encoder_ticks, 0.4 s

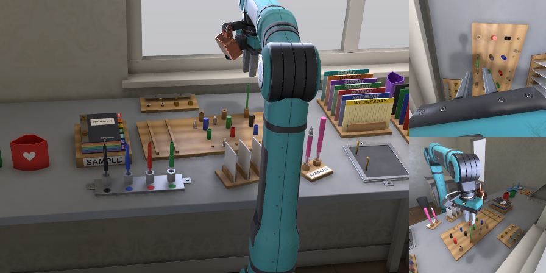R joints -13 -2 101 0 81 -114, 620 133 170, 0 0 -100, -79 -61 0, 23. Camera -1189 -23 1047, 84 13 -52, 17 -98 3
1896,2024,3197,2051,2969,748,23

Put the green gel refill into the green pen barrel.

1897,2026,3204,2051,2960,747,23
